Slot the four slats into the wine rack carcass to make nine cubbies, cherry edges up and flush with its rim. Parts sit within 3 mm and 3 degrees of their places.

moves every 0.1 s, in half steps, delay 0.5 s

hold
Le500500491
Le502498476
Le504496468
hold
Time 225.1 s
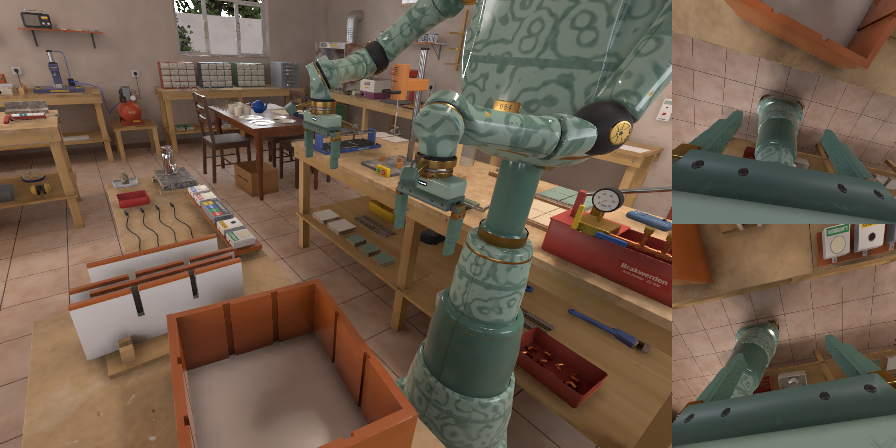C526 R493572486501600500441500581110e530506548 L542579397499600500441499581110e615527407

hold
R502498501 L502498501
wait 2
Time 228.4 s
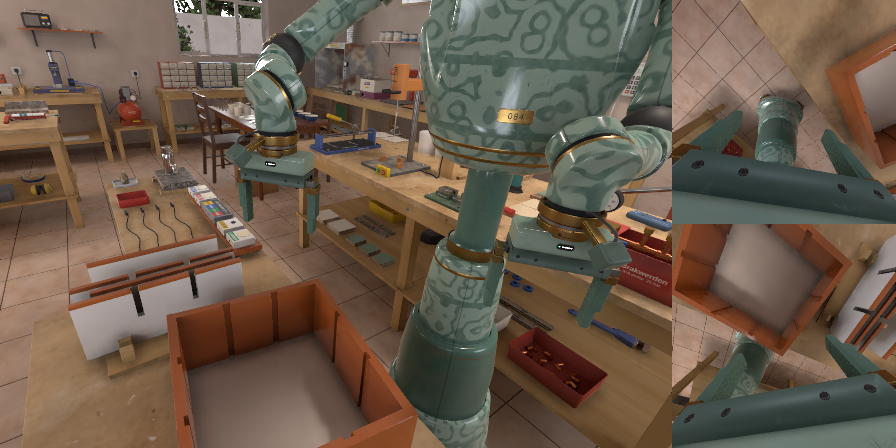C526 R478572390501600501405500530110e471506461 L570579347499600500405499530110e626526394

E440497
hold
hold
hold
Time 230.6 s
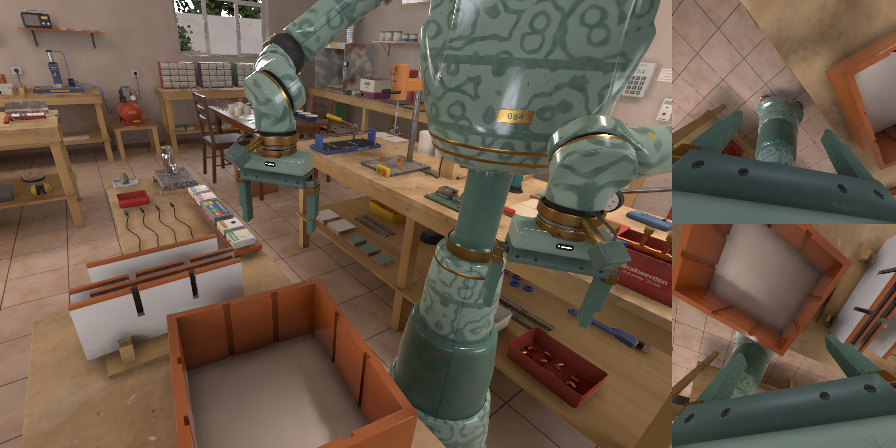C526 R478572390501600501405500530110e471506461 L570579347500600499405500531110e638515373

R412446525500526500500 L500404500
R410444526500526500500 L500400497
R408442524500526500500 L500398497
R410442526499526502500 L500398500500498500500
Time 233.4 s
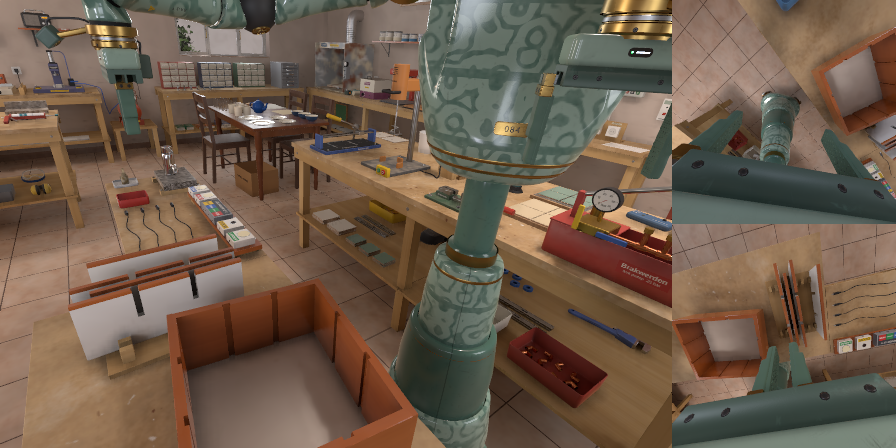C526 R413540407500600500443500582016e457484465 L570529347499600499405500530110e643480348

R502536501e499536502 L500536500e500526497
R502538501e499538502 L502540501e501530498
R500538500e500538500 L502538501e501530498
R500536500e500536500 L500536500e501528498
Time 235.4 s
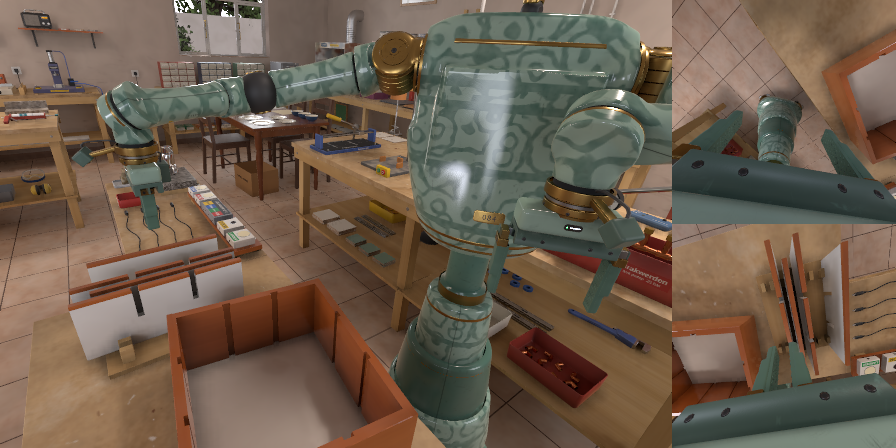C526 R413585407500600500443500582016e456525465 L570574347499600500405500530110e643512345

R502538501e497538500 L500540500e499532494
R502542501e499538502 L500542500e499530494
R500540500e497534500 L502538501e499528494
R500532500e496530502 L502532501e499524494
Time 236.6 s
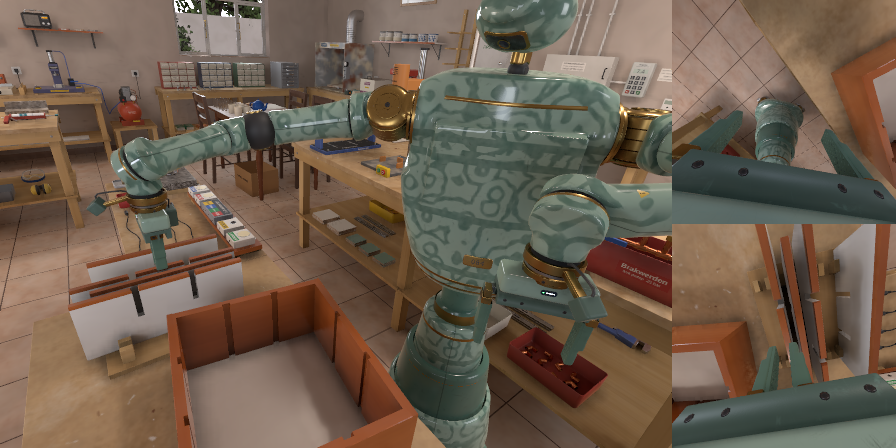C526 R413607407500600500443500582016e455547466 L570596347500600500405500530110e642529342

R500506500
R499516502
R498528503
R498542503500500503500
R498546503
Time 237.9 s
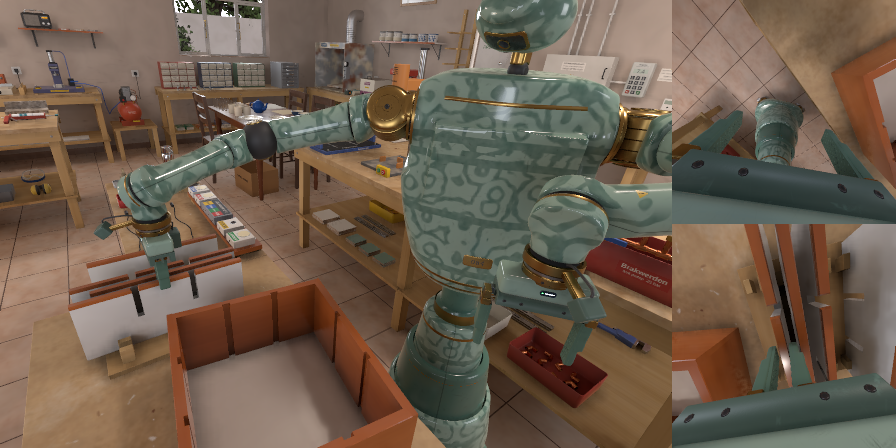C526 R412621408499600500443499582016e456552465 L570596347500600500405500530110e642529342

hold
hold
hold
hold
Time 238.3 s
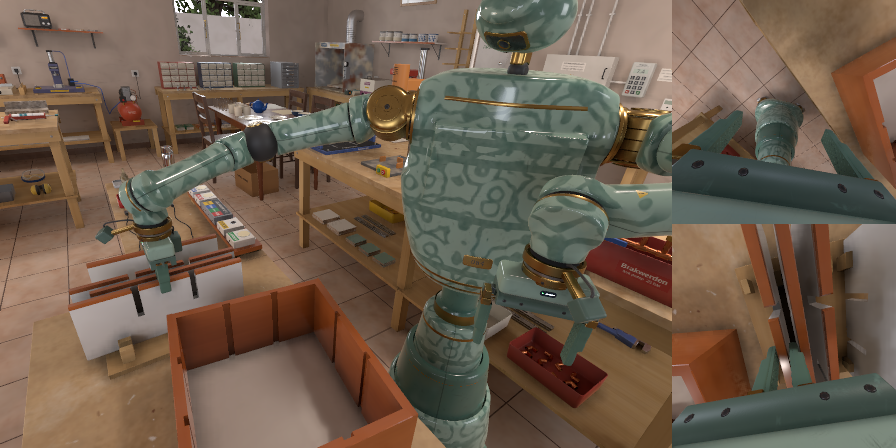C526 R412623408499600500443499582016e456553464 L570596347500600500405500530110e642529342

hold
R502484501
R502466501
R500444500
R502426501
R503410500
R502394501
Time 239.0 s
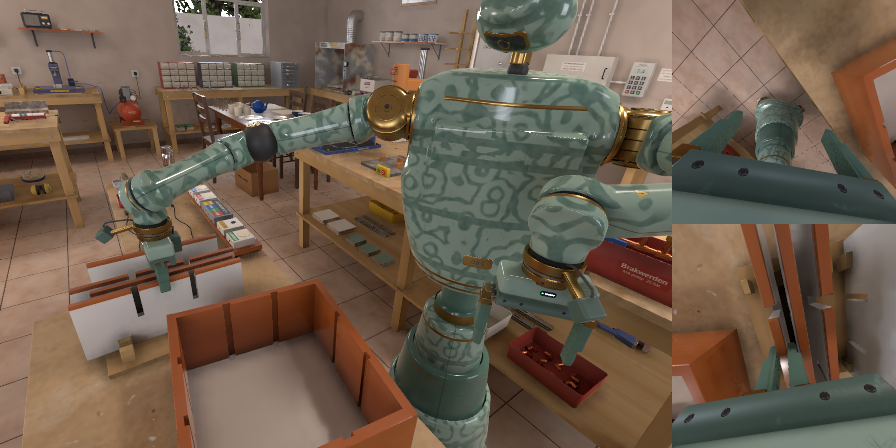C526 R412622408499600500443499582012e456553464 L570596347500600500405500530110e642529342

R502390501
R506390499500498500500
R524404488500488500500
R544424473499476502500
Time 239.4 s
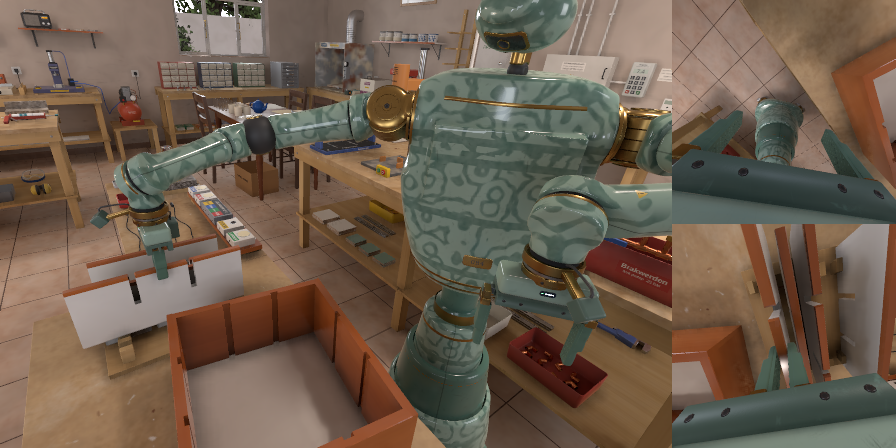C526 R412612408499600500443499582012e455548466 L570596347500600500405500530110e642529342

R560456465499468502500
R569484459500464500500
R572498459501462498500
R572500459498462499500
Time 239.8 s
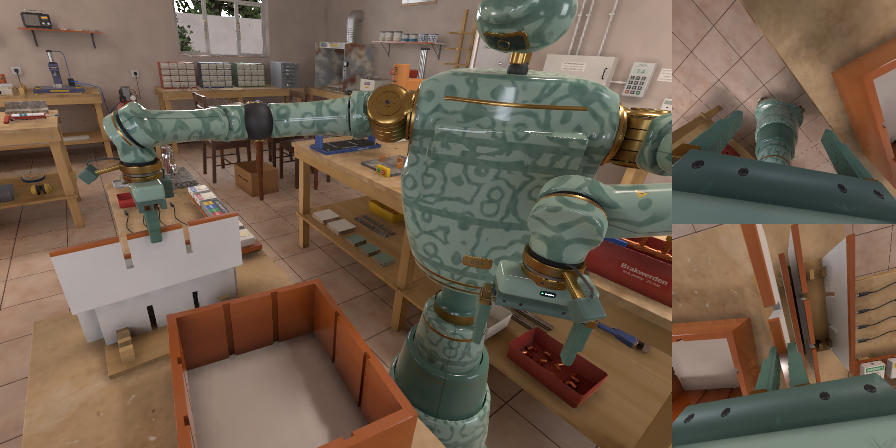C526 R412589408499600501443499582012e454541467 L570596347500600500405500530110e642529342

R574498460498462499500
R574498460500464500500
R575500458500464500500
R573500457501462498500
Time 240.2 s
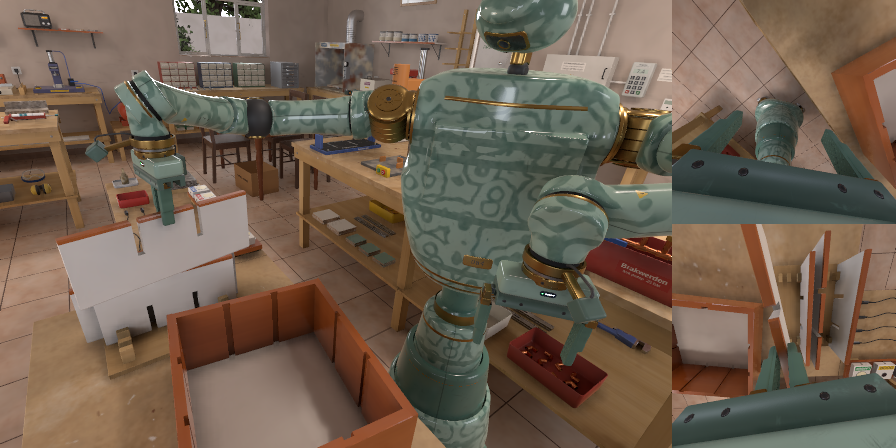C526 R424579401498600500426499567012e454540465 L570596347500600500405500530110e642529342

R571500460501462498500
R571498460498464499500
R574498460498464499500
R574498460500462500500
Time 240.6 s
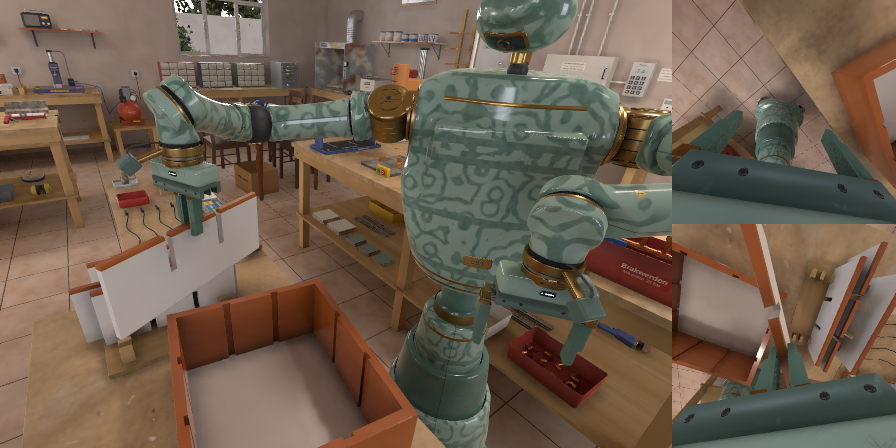C526 R442579391498600500409499541012e454544459 L570596347500600500405500530110e642529342

R572500459500462500500e508500449
R572500459500462500500e509498450
R571498460500464500500e511496448
R573498461500464500500e513498448
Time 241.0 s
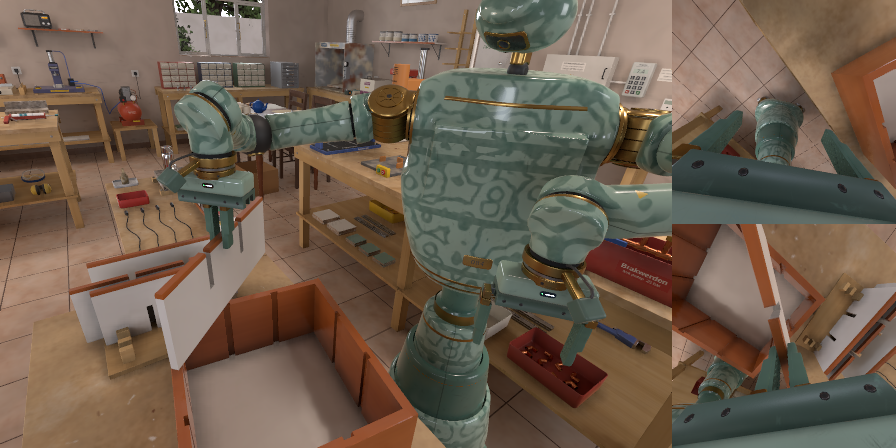C526 R458580382499600500401499513012e455548449 L570596347500600500405500530110e642529342

R567502462498466499500e515502452
R559504466498470499500e516500455
R544510477500478500500e514504468
R528514486500486500500
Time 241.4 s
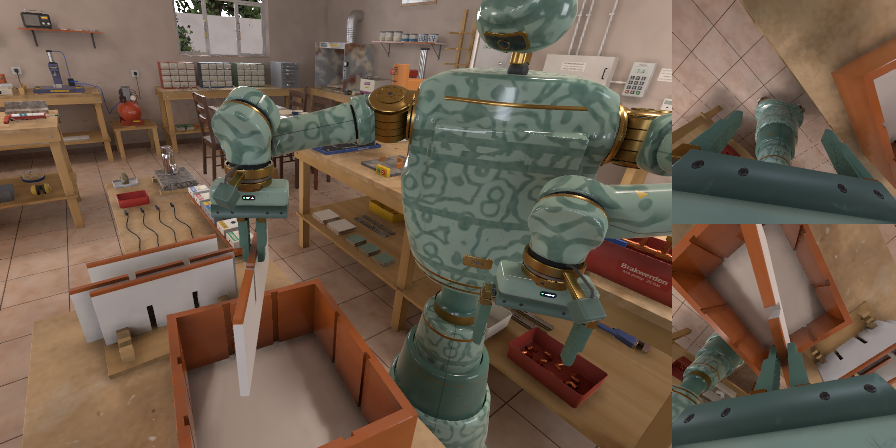C526 R471580374499600500401499487012e456548441 L570596347500600500405500530110e642529342

R512510494
hold
R500496503500500500500
hold
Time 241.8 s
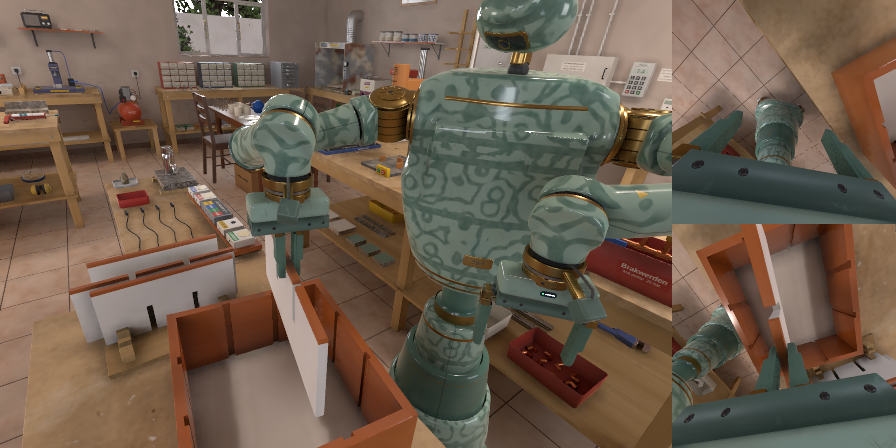C526 R486581365499600500407499462012e460548430 L570596347500600500405500530110e642529342

hold
R500496500
hold
hold
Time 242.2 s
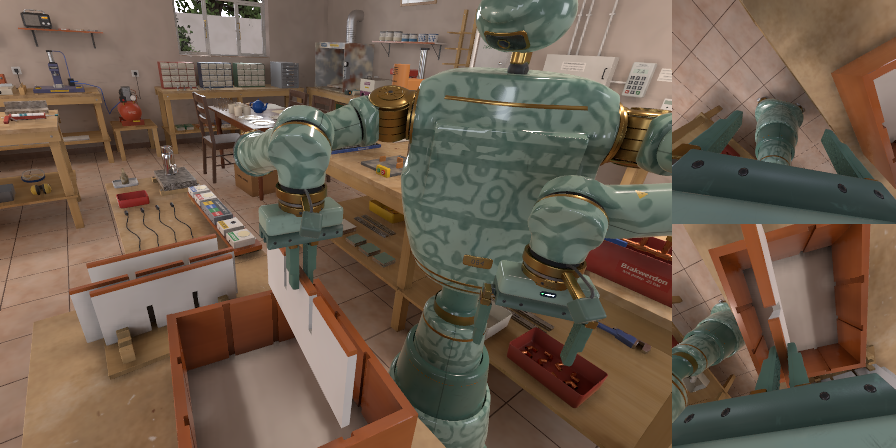C526 R490584363500600500410500456012e461550427 L570596347500600500405500530110e642529342

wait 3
R502496504
hold
R502496501
hold
hold
R503508500
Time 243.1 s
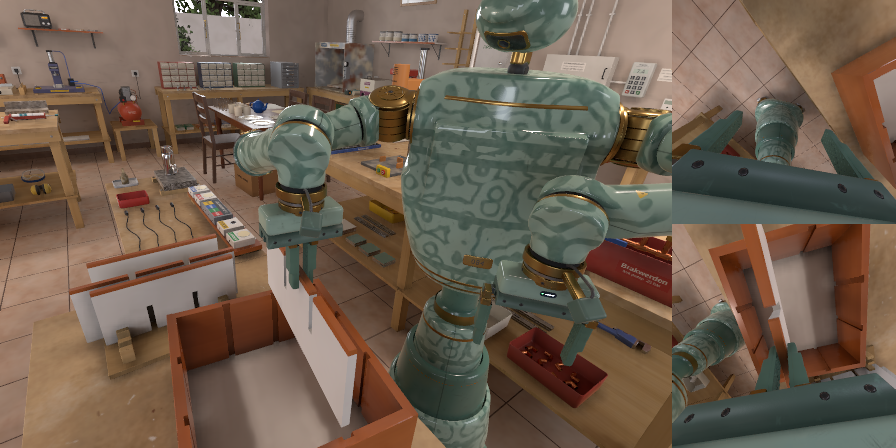C526 R489584363500600500410499456012e461550427 L570596347500600500405500530110e642529342

R505520496
R505522496500500497500
R503520500
R502520501
R502524501
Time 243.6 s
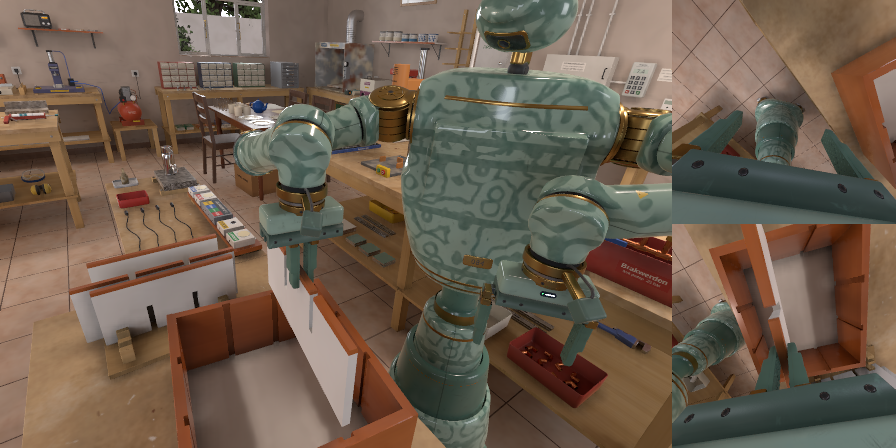C526 R490584363500600500410499456012e461550427 L570596347500600500405500530110e642529342

R502536501
R502548501
R499556502
R499558502e514544508
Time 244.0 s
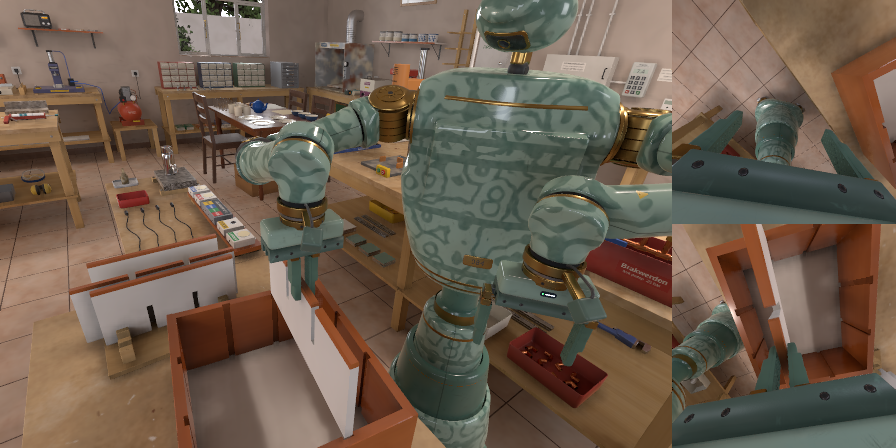C526 R490589363501600499410501456012e462553427 L570596347500600500405500530110e642529342

R500558503
R500560500500500503500
R500558500
R499556502
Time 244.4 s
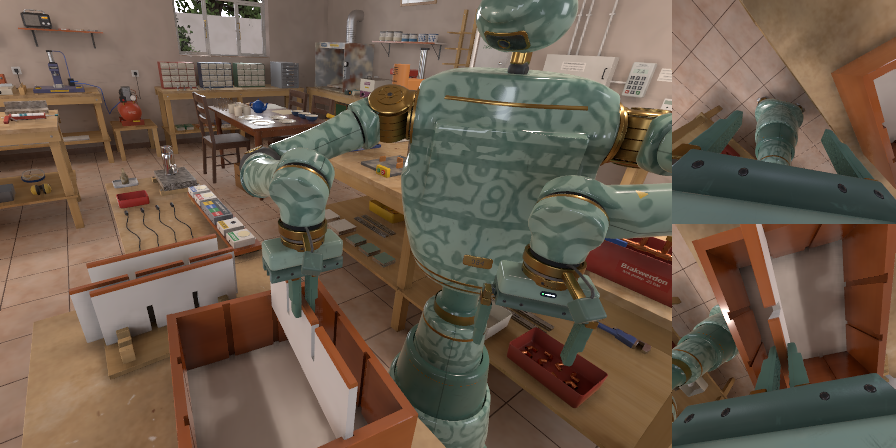C526 R491599363501600499410501456012e463559429 L570596347500600500405500530110e642529342

R499544502
R499532502
R499522502
R499516502
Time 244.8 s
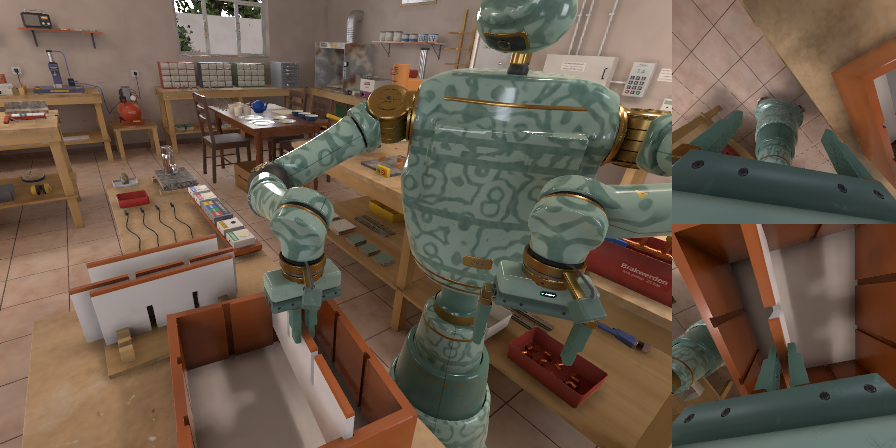C526 R491612363501600500410500456012e467568431 L570596347500600500405500530110e642529342

hold
R499502502500500500526
R500502500502500501500
R500500500
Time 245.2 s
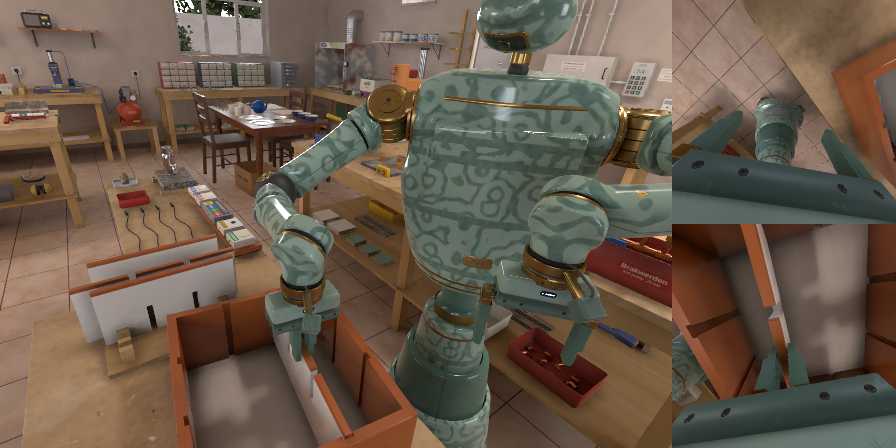C526 R491622363501600500410500456012e469573432 L570596347500600500405500530110e642529342

hold
hold
hold
R502482501
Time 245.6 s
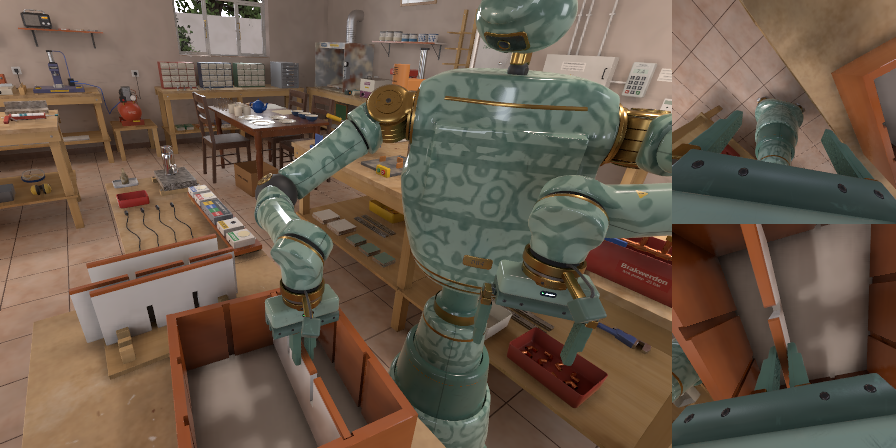C526 R490623363501600499410500456027e470574433 L570596347500600500405500530110e642529342

R499462502
R486438509500506500500
R473426520500514500500e472458514
R450442535500524500500e468462536
R430470548500534500482
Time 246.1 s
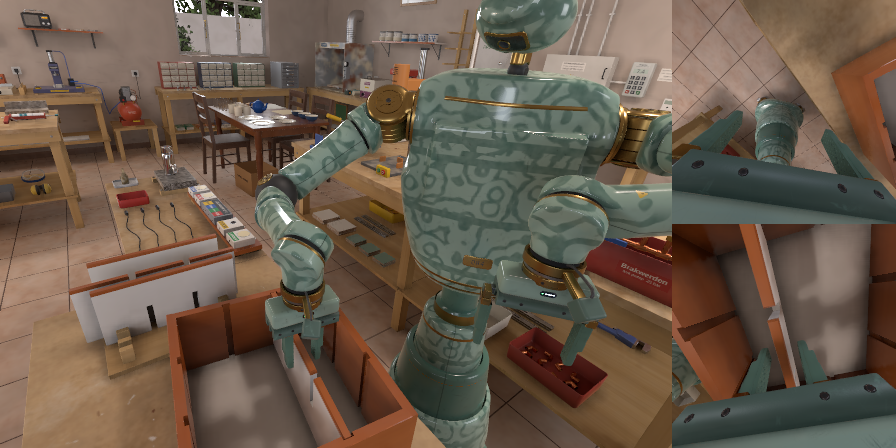C526 R491623363500600499410500456038e470574432 L570596347500600500405500530110e642529342

R420490555501538498500
R417498556501538498500
R418502554500538500500
R418502554500540500500
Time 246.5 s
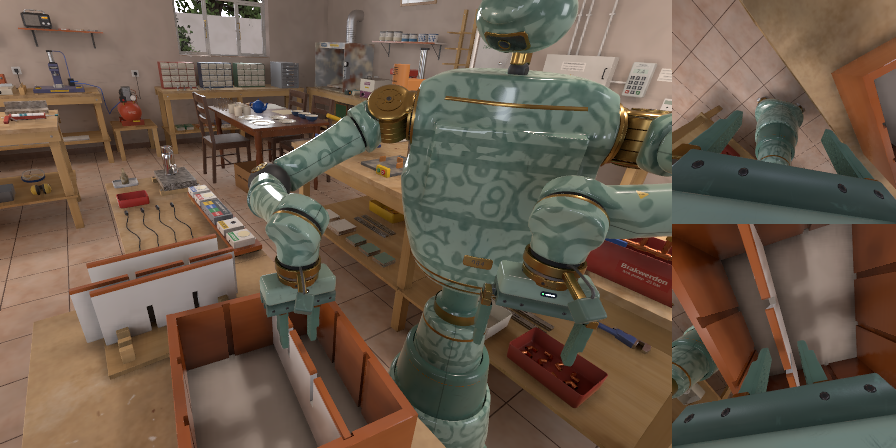C526 R486610365500600499407500463038e464566436 L570596347500600500405500530110e642529342

R420502555500540500500
R420504555500538500500
R418504554502538501500
R418502554502538501500
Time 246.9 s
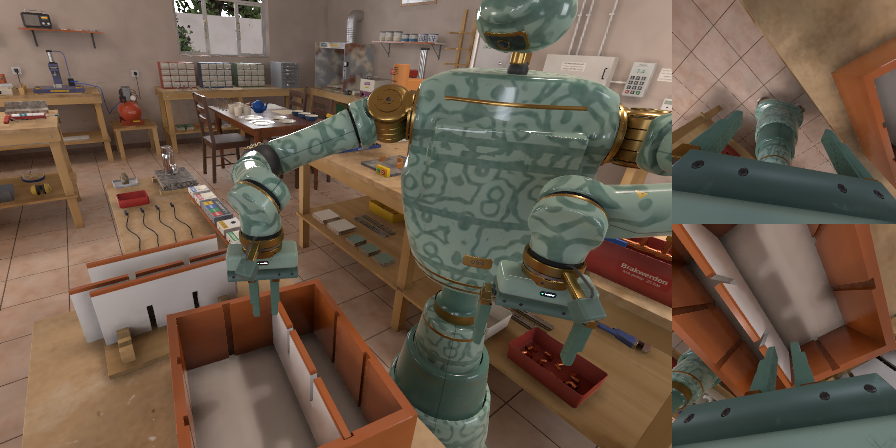C526 R471608376501600499401500487020e459560447 L570596347500600500405500530110e642529342

R418502554499538502500
R420502555499538502500
R420502555500538500500
R418502554500540500500
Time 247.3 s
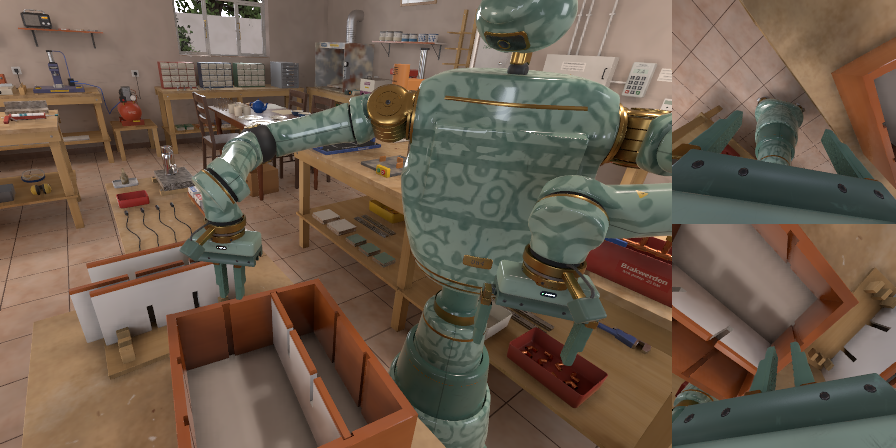C526 R453609388500600499401501516020e456552461 L570596347500600500405500530110e642529342

R418504554500540500500
R420504555500538500500
R422502552502536501500
R430502548502532501500
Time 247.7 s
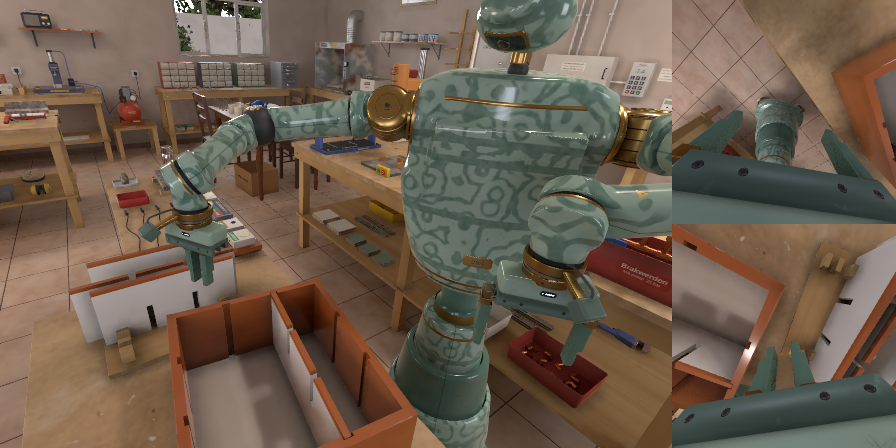C526 R435610399500600499410500544020e455544469 L570596347500600500405500530110e642529342

R447502535500526500500
R467500521499516502500
R485500511500508503500
hold
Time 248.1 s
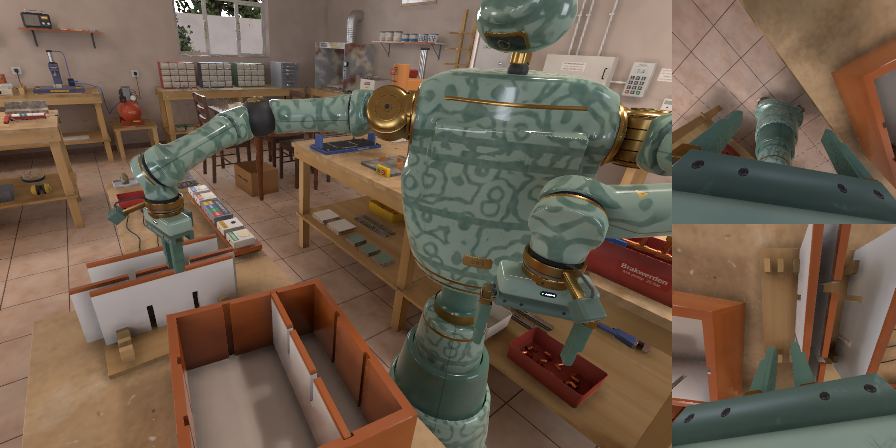C526 R415611413500600499430500571020e455540471 L570596347500600500405500530110e642529342

hold
hold
hold
R500512503
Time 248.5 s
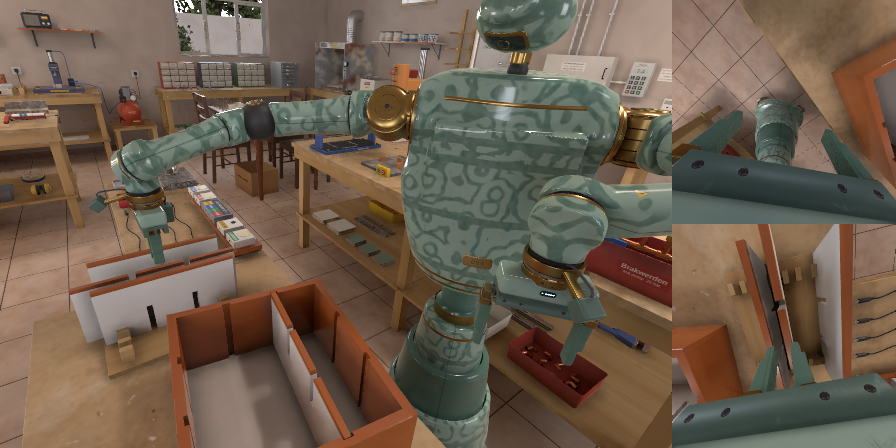C526 R405611419500600499442501582020e455542470 L570596347500600500405500530110e642529342

R500524503
R502536501
R500540500502502501500
R500536500
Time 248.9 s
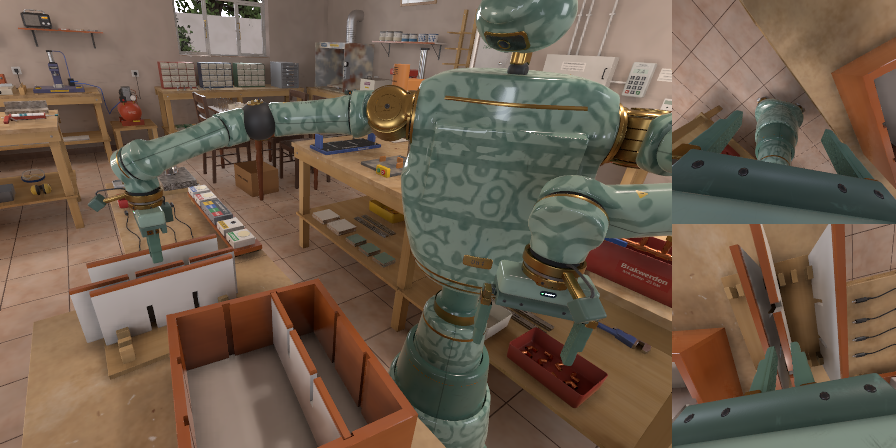C526 R404611420499600500443500582020e455542470 L570596347500600500405500530110e642529342

R502528501500500500500
R500516503
hold
hold
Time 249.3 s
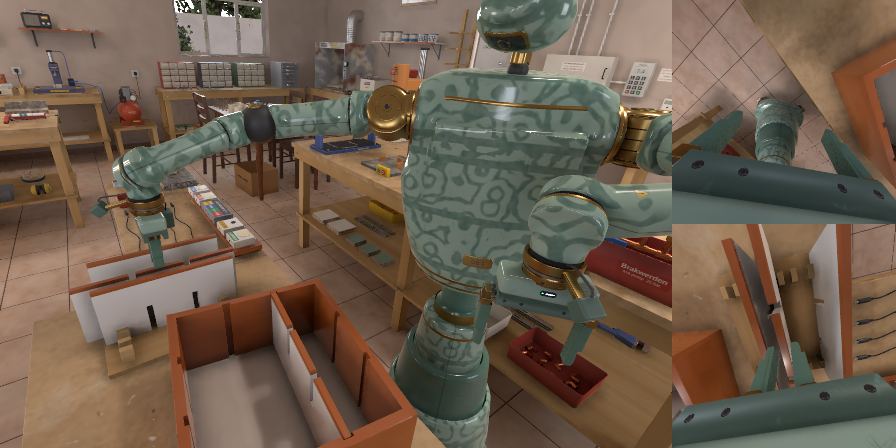C526 R404617420499600500443499582020e455545469 L570596347500600500405500530110e642529342

R501498498500500500480
hold
hold
hold
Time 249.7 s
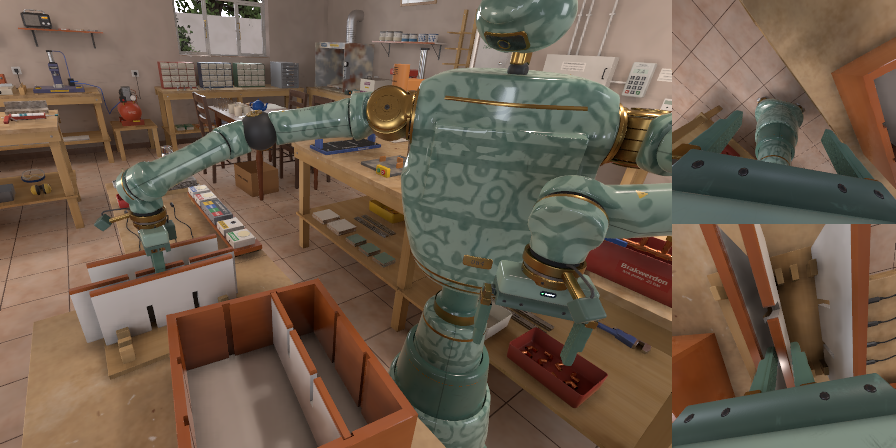C526 R404623420499600501444499583020e455548468 L570596347500600500405500530110e642529342

hold
hold
R502482501
R502464501
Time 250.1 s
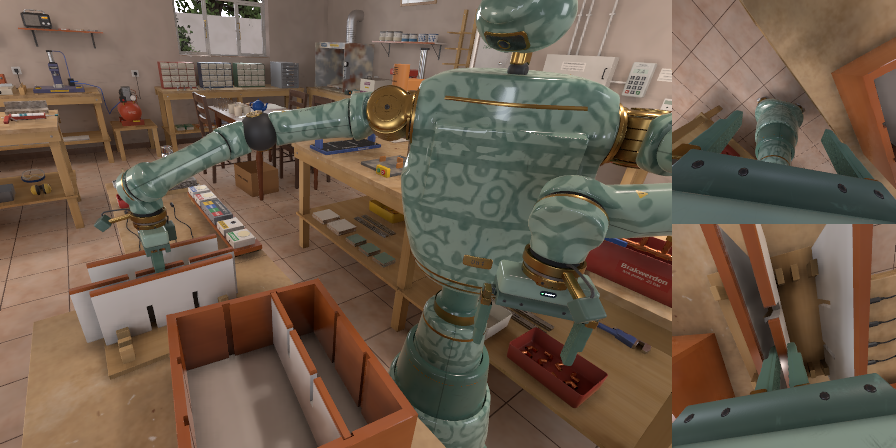C526 R404623420499600501444499583011e455548468 L570596347500600500405500530110e642529342

R500444500
R500426500
R502408501
R502396501
R502388501
R505390496500498500500
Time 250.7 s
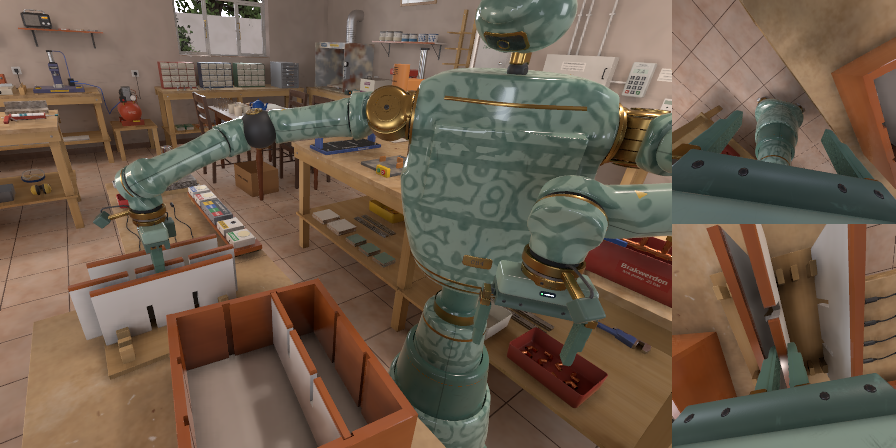C526 R404618420499600501444499583012e455544470 L570596347500600500405500530110e642529342

R520402480500488500500
R536422462499476502500
R549454447497468500500
R558482438498464499500
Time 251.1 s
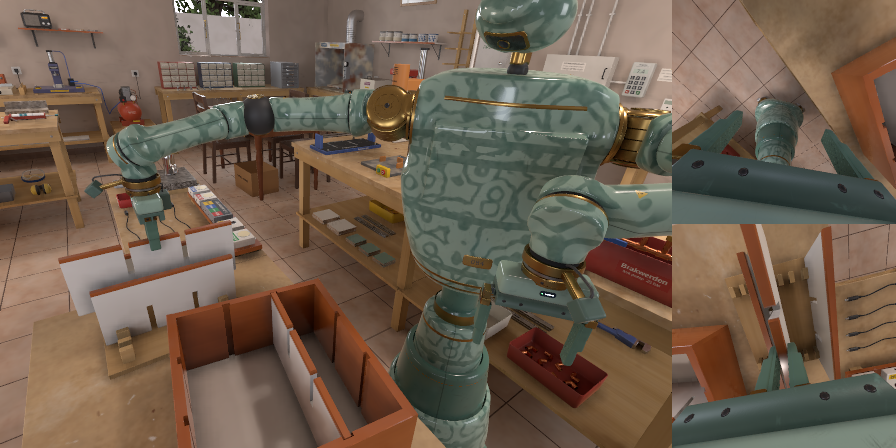C526 R404598420499600501444499583012e455536472 L570596347500600500405500530110e642529342

R562496436500462500500
R560500438500462500500
R560500438498462499500
R560498438498464499500
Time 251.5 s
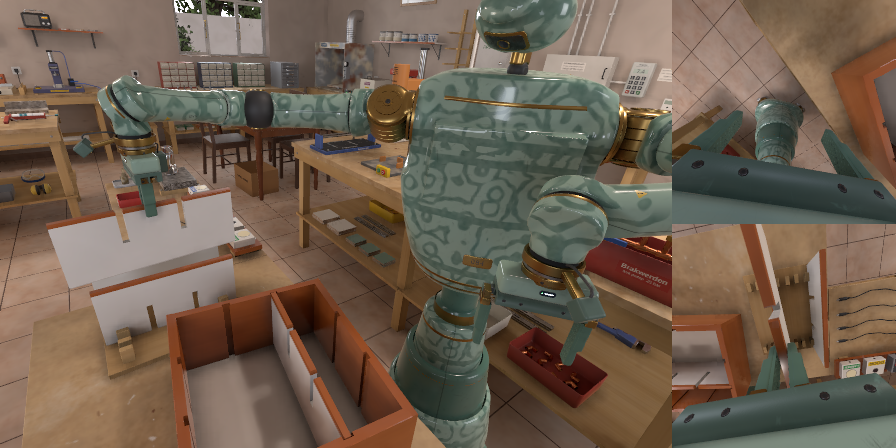C526 R408581416499600501436498577012e454536471 L570596347500600500405500530110e642529342

R560498438500464500500
R560498438500462500500
R560498438498462499500
R560498438498462499500
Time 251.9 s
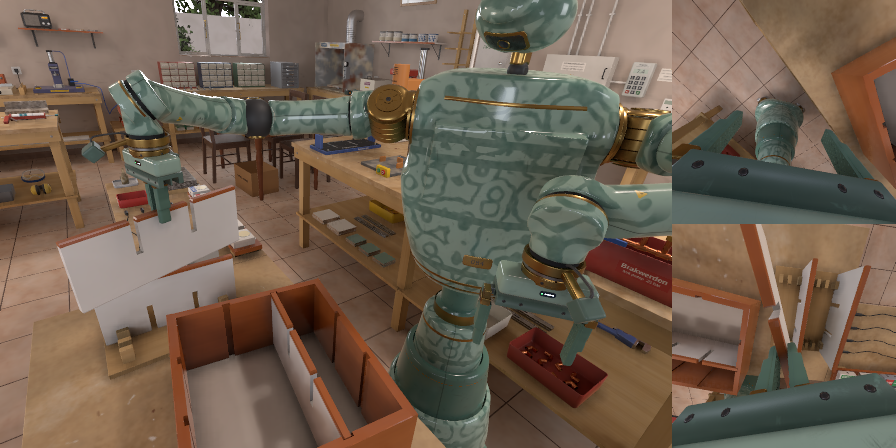C526 R423579401499600501415499553012e454542463 L570596347500600500405500530110e642529342

R559498439500462500500
R559498439500464500500e509502447
R560498438498464499500e510498445
R560498438498464499500e513498445
